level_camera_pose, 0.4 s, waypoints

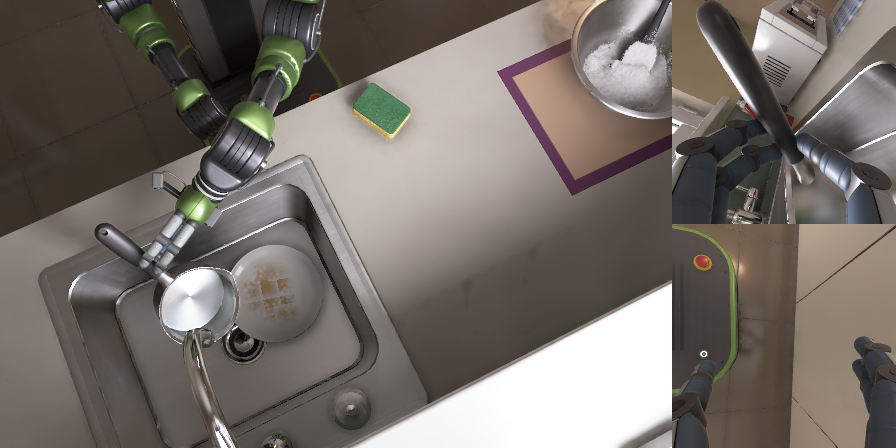R -219 1367 569, 45 89 -6, 53 -32 -79, 126, tips 0 -75 146, 12 74 147, -12 74 147. L -298 916 167, -56 3 -83, -28 93 23, 17, tips 0 19 144, 12 -22 146, -12 -8 141. Camera 1933, 0 97 25, 100 0 0
R445842392545589494553468421126t500500500i500500500m500500500 L425729292444503417472593523017t500500500i500500500m500500500

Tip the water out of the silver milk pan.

R445842393545589494553468421126 L428726289443505418459585534003t500476490i500525490m500506497
